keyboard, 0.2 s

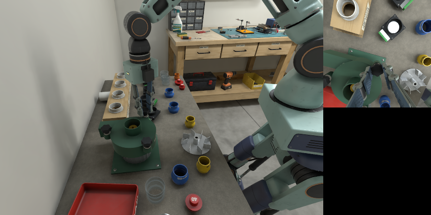R -68 357 509, 0 100 0, 79 0 61, 28. Base. Camera 505, -1 57 82, 100 2 0

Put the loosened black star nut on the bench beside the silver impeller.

> r1 q23 x28
